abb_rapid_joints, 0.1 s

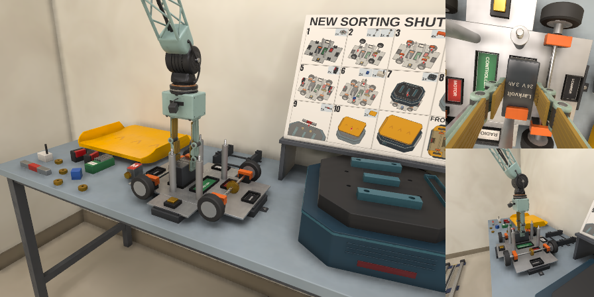R joints -4 50 94 0 36 4, 865 60 101, 0 0 -100, 1 100 0, 55. Torso joints 168. Base. Camera 52 -495 510, 84 42 -34, 46 -89 3
MoveAbsJ [-4.0,50.3,94.2,0.3,35.7,4.2], vmax, fine, tool0;
g_MoveTo 55.1;
Set_torso [167.5];
Set_base [0.0,0.0,0.0];

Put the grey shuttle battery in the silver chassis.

MoveAbsJ [-4.1,50.2,94.6,-0.1,34.9,4.6], vmax, fine, tool0;
g_MoveTo 72.4;
